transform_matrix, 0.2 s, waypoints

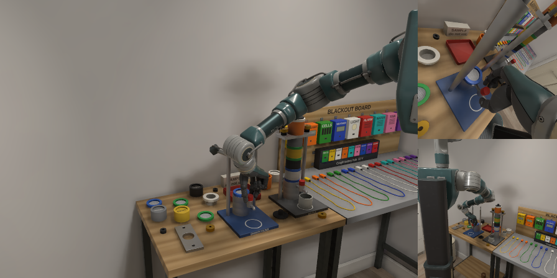R 493 -109 104, 1 1 -100, -9 -100 -1, 33, tips 15 23 124, 24 70 125, 6 71 125, -10 41 63, -22 40 56. Base. Camera 93 777 595, 51 -81 -29, -85 -53 -1
matrix: 0.996 -0.091 0.008 0.493 -0.091 -0.996 0.011 -0.109 0.007 -0.012 -1.000 0.104; gripper: 0.033; thumb: 0.015 0.023 0.124; index: 0.024 0.070 0.125; middle: 0.006 0.071 0.125; ring: -0.010 0.041 0.063; little: -0.022 0.040 0.056
base: 0.000 0.000 0.000

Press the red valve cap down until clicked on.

index: 0.024 0.071 0.125; ring: -0.010 0.041 0.065; little: -0.022 0.040 0.058
